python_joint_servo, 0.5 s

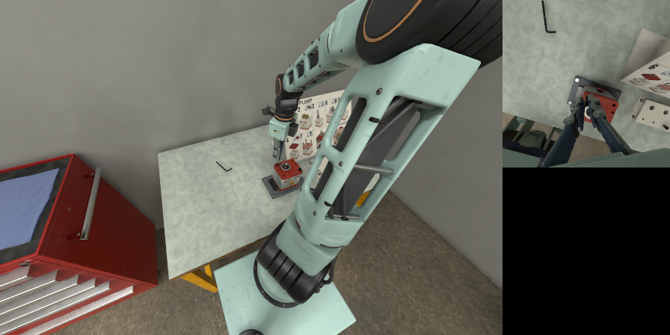R joints 67 18 47 117 -16 52 -45, 390 -183 168, -1 1 -100, 55 -84 -1, 10. Torso joints 379. Base. Camera -9 104 662, 59 -25 -76, -39 -92 0
arm.servo_j([1.176, 0.321, 0.813, 2.034, -0.288, 0.914, -0.789])
arm.gripper.move(0.010)
torso.move(0.379)
base.move(0.000, 0.000, 0.000)

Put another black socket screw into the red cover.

arm.servo_j([1.173, 0.324, 0.809, 2.036, -0.292, 0.907, -0.784])
arm.gripper.move(0.000)
